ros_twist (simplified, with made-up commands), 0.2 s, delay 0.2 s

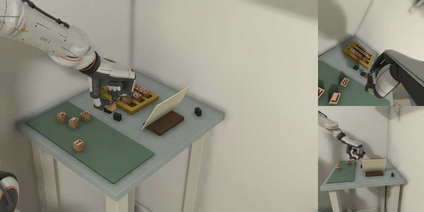R 581 61 74, 6 -5 -100, 98 -20 7, 4, tips 24 48 155, 26 84 157, 9 64 89, -14 60 80, -31 59 73. Camera -270 -539 769, 74 38 -55, 49 -87 6

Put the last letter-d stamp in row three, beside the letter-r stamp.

twist: {linear: {x: 0.036, y: -0.002, z: 0.005}, angular: {x: -0.03, y: -0.02, z: 0.45}}
gripper: {position: 0.000}
thumb: {thumb_x: 0.000, thumb_y: 0.000, thumb_z: 0.000}
index: {index_x: 0.000, index_y: 0.000, index_z: 0.000}
middle: {middle_x: 0.000, middle_y: 0.000, middle_z: 0.000}
ring: {ring_x: 0.000, ring_y: 0.000, ring_z: 0.000}
little: {little_x: 0.000, little_y: 0.000, little_z: 0.000}
